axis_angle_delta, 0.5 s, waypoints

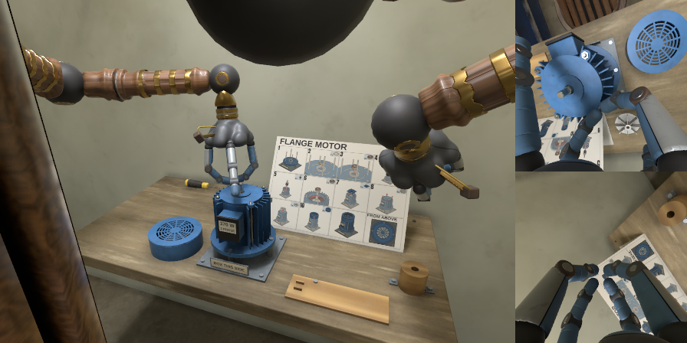R 579 -412 288, 78 -26 -57, 12 95 -27, 19, tips 0 -19 179, 19 0 178, 0 19 178, -20 0 178. L 581 58 192, -16 -11 -98, -49 87 -2, 3, tips 0 12 163, 140 0 163, 0 -11 163, -140 0 163. Base. Camera -138 -316 569, 85 35 -39, 37 -93 -2

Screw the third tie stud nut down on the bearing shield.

right position: 0.0 0.0 0.0; gripper: 1.9; thumb: 0.0 0.0 0.0; index: 0.0 0.0 0.0; middle: 0.0 0.0 0.0; ring: 0.0 0.0 0.0
left position: 0.1 -0.1 -0.1; rotation: -0.12 -0.20 -0.97 1.8; gripper: 0.0; thumb: 0.0 -0.5 -0.3; index: 0.0 0.0 0.0; middle: 0.0 0.5 -0.3; ring: 0.0 0.0 0.0
base: 0.0 0.0 0.0
